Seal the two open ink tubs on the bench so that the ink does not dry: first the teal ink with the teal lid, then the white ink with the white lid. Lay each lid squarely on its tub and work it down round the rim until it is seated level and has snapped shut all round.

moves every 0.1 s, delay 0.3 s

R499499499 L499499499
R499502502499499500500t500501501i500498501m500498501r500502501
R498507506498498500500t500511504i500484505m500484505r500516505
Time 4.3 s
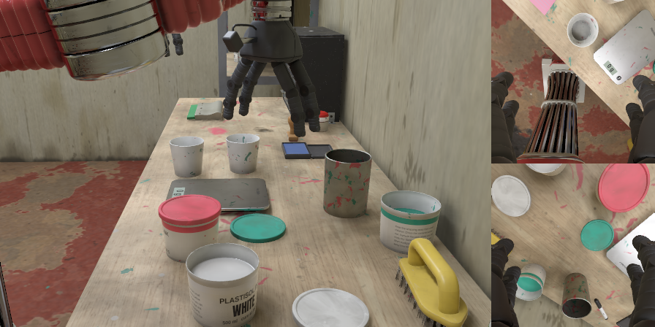C520 R509548434500600500428500569126t518426647i518574647m482574647r482426647e466507366 L447531528500600500572500431126t518574647i518426647m482426647r482574647e371489555

R497515512496495501500t500502500i500499500m500499500r500501500
R495522518493492502500t500509502i500487503m500487503r500513503
R495525520491491503500t500520503i500469503m500469503r500531503e514489527
R495525520490489504500t500501500i500498500m500498500r500502500
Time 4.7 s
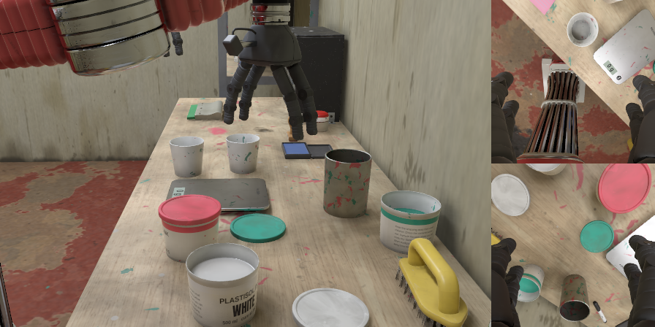C520 R508552437499600496425502566117t518433649i518565650m482565650r482435650e468505368 L447531528500600500572500431126t518574647i518426647m482426647r482574647e371489555

R496526519489488505500t500490497i500514496m500514496r500486496 L500498500
R496524518489488505500
R496524516490489505500
R496525514490489506500i500505498m500505498r500495498 L499499499
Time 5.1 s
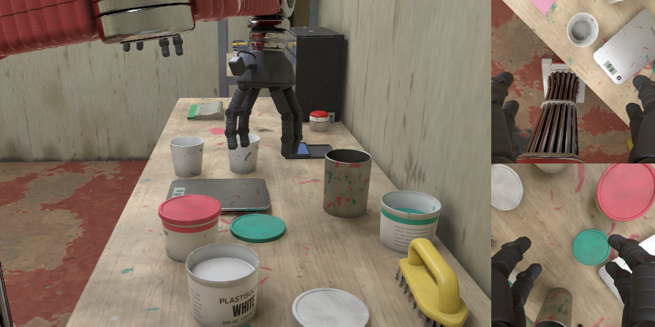C520 R506562444496598483416506554096t518441651i518552652m482552652r482448652e473501378 L447531528500600500572500431126t518574647i518426647m482426647r482574647e371489555

R497528513490489506500t500499499e511508539
R497531513490489507500e510514540
R497534511491490507500e508514539
R498535508492491506500
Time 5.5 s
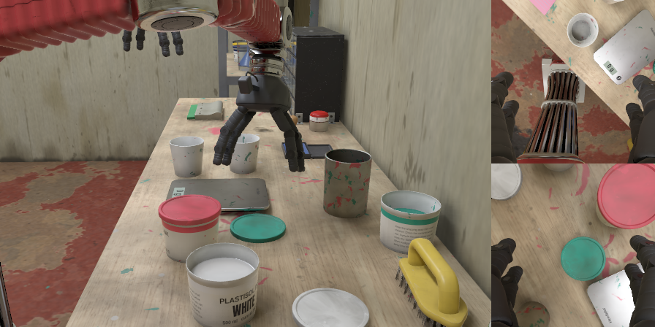C520 R505574450491594466408506538126t518428647i518571647m482571647r482429647e478498395 L447531528500600500572500431126t518574647i518426647m482426647r482574647e371489555

R498531504495494504500
R498522501
R499511500
hold
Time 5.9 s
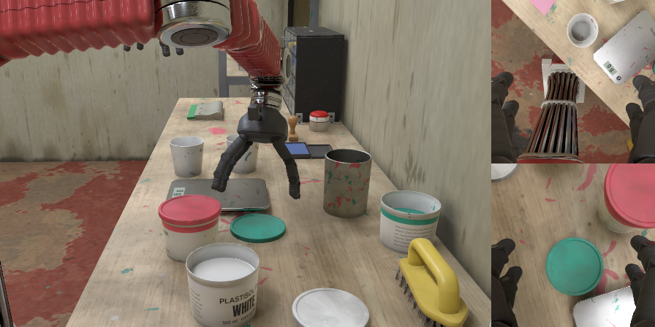C520 R504589455488587452403500524126t518428646i518572647m482572647r482428647e482504412 L447531528500600500572500431126t518574647i518426647m482426647r482574647e371489555

hold
hold
hold
R500498499
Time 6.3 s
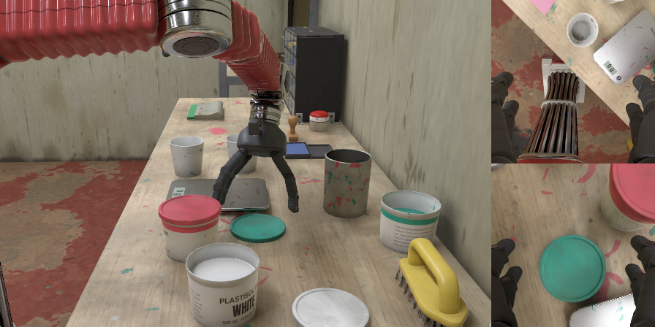C520 R504594455488587452403500524126t518428646i518572647m482572647r482428647e482507415 L447531528500600500572500431126t518574647i518426647m482426647r482574647e371489555

R499497499
R499497499
hold
hold
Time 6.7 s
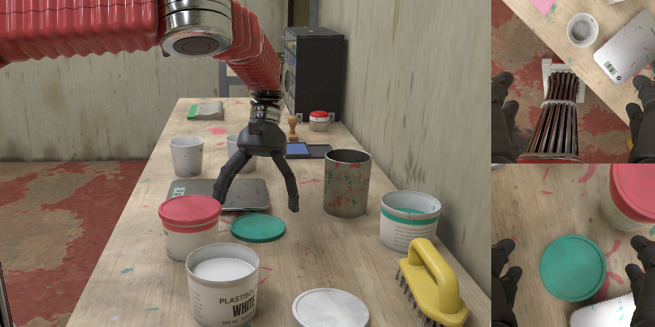C520 R504593455488587452403500524126t518428646i518572647m482572647r482428647e482507414 L447531528500600500572500431126t518574647i518426647m482426647r482574647e371489555

R500508499
R500517499
R499521499e501518503
R499520499e501517502
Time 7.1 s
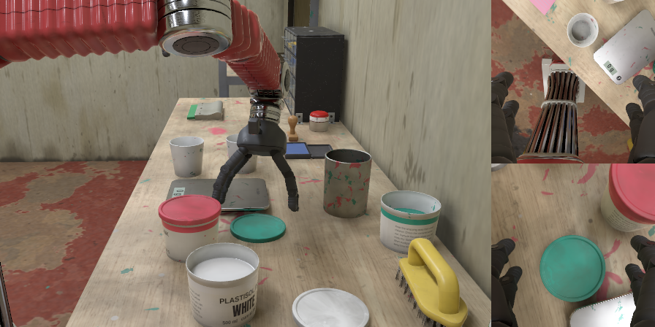C520 R504594455488587452403500524126t518428646i518572647m482572647r482428647e482507414 L447531528500600500572500431126t518574647i518426647m482426647r482574647e371489555

R499515499e500511501
R500508500
R499505499
R499503499
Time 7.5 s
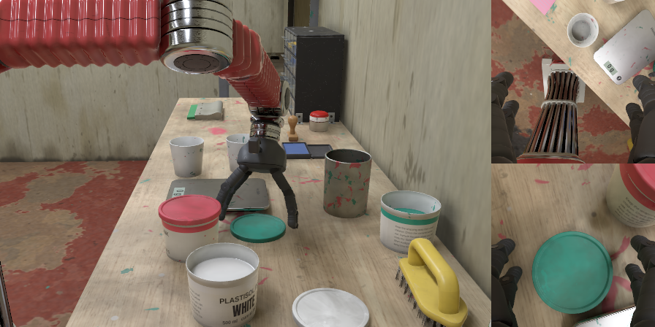C520 R504603454488587451403500524126t518428646i518572647m482572647r482428647e483513416 L447531528500600500572500431126t518574647i518426647m482426647r482574647e371489555

R499501500
hold
hold
R500499500t500505500i500497500m500497500r500504500
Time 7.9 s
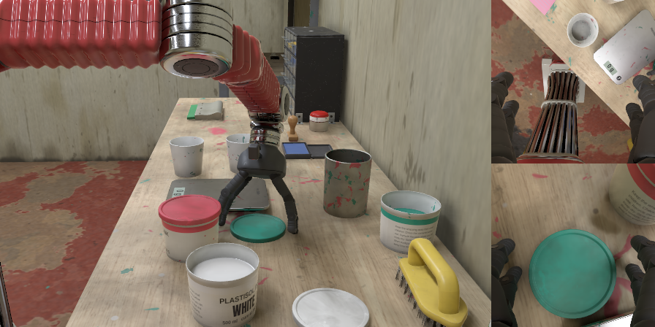C520 R504605454488587452403500524126t518428646i518572647m482572647r482428647e483515416 L447531528500600500572500431126t518574647i518426647m482426647r482574647e371489555

R500498500t500508500i500493500m500493500r500507500
Rt500511500i500490500m500490500r500510500
R499498499t500510500i500490500m500488500r500512500
Rt500499501i500498501m500496501r500504501
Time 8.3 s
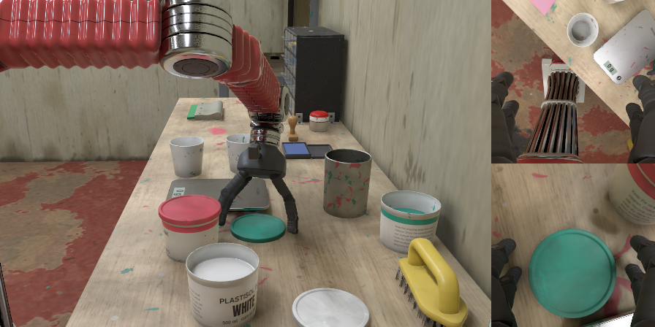C520 R504605455488587452403500524124t518431647i518570647m482571647r482429646e483515416 L447531528500600500572500431126t518574647i518426647m482426647r482574647e371489555

R499499499t500503501i500492501m500491502r500510502
Rt500508502i500484502m500484503r500517503
Rt500513501i500480501m500480502r500521502
Rt500511500i500484500m500479501r500522501
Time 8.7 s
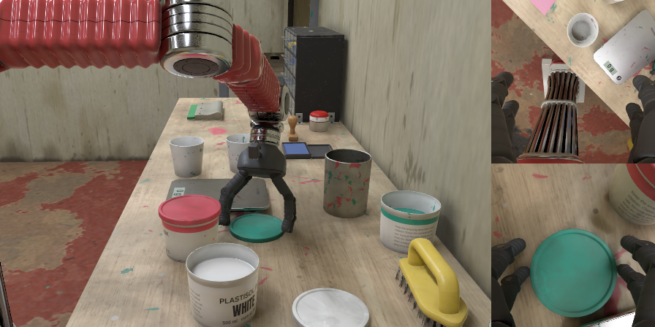C520 R504605455488587452403500524108t518438647i518561647m482562647r482438647e483515416 L447531528500600500572500431126t518574647i518426647m482426647r482574647e371489555

Rt500507500i500490500m500479501
R500498499m500479501
R499495499t500491498i500517498m500497499r500502499
R499489499t500490498r500503499
